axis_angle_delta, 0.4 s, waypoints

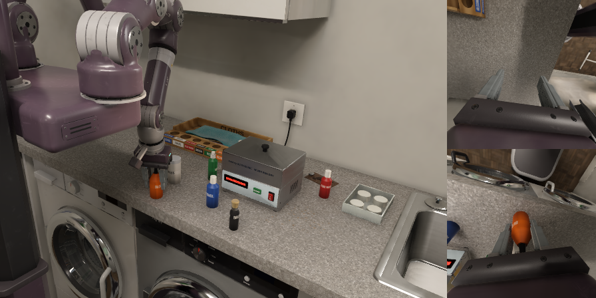R 261 -100 45, 16 8 -98, -44 90 0, 37. L 402 294 255, 0 0 -100, -100 1 0, 70. Base. Camera -423 -793 579, 76 51 -40, 57 -82 5

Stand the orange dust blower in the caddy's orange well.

right position: 0.0 0.0 -0.1; rotation: -0.89 0.45 0.07 0.2; gripper: 3.3
left position: 0.0 0.0 0.0
base: 0.0 0.0 0.0
